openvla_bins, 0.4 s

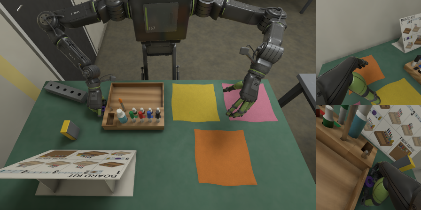R -306 28 878, 2 51 86, 0 86 -51, 28, tips 16 17 107, 16 76 107, 6 43 74, -10 40 66, -21 39 60. L 290 -15 649, -44 43 79, 8 -85 51, 96, tips 15 12 123, 21 -106 124, 4 -106 125, -13 -107 122, -28 -104 102. Base. Camera 760, -2 -51 -86

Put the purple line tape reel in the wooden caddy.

128 128 128 128 128 128 51 128 132 128 129 122 128 128 128 128 128 128 128 128 128 128 128 128 128 128 128 128 255 128 128 128 128 128 128 128 128 128 128 128 128 128 128 128 128 128 128
